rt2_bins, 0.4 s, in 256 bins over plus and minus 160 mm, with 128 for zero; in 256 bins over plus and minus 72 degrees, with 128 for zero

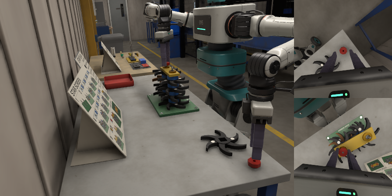R 340 -16 1011, 0 0 -100, 63 78 0, 34. L 250 630 860, 0 0 -100, 50 87 0, 54. Base. Camera 657 1160 1272, -16 -92 -35, -98 20 -8

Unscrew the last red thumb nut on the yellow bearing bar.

0 128 128 128 128 128 214 252 128 128 128 128 128 128 147 128 128 128
